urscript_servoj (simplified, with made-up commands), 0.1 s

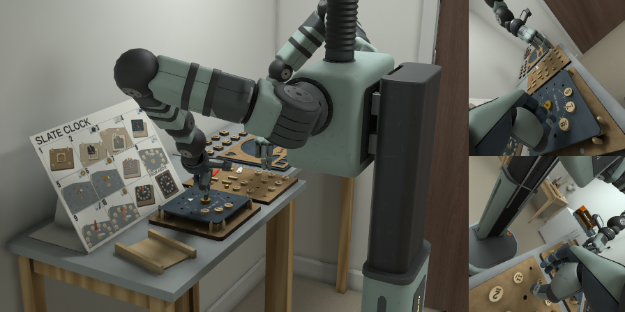R joints 136 49 7 120 14 -35 -136, 331 -242 91, -1 1 -100, -30 95 1, 30, tips 12 19 105, 20 61 106, 5 60 105, -8 34 55. L joints 113 30 42 128 13 15 -78, 372 35 85, 1 0 -100, -35 94 -1, 0, tips 18 -37 67, 15 -40 104, 5 -36 62, -8 -34 55. Torso joints 769. Base. Camera -424 1337 741, 45 -83 -34, -88 -48 0
right: servoj([2.3728, 0.8503, 0.1196, 2.1005, 0.2382, -0.6082, -2.3782])
right: rq_move(162)
right: set_thumb([0.012, 0.019, 0.105])
right: set_index([0.020, 0.061, 0.106])
right: set_middle([0.005, 0.060, 0.105])
right: set_ring([-0.008, 0.034, 0.055])
left: servoj([1.9689, 0.5186, 0.7346, 2.2303, 0.2306, 0.2622, -1.3691])
left: rq_move(255)
left: set_thumb([0.018, -0.037, 0.067])
left: set_index([0.015, -0.040, 0.104])
left: set_middle([0.005, -0.036, 0.062])
left: set_ring([-0.008, -0.034, 0.055])
set_torso([0.769])
set_base([0.000, 0.000, 0.0000])

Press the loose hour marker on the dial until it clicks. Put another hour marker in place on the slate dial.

right: servoj([2.4238, 0.8411, -0.0213, 2.0091, 0.2628, -0.7593, -2.5899])
right: rq_move(161)
right: set_index([0.019, 0.061, 0.106])
right: set_ring([-0.008, 0.034, 0.054])
left: servoj([1.9685, 0.5184, 0.7343, 2.2294, 0.2304, 0.2614, -1.3702])
left: set_ring([-0.008, -0.034, 0.056])
